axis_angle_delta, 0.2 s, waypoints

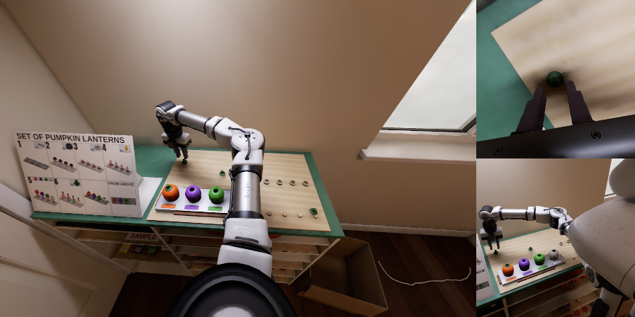R 837 202 944, 1 -1 -100, -38 -92 0, 29. Base. Camera 252 -8 1448, 73 -7 -68, -9 -100 0

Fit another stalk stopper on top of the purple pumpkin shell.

position: 0.0 0.1 -0.2; rotation: -0.61 0.67 0.42 0.7
base: 0.0 0.0 0.0
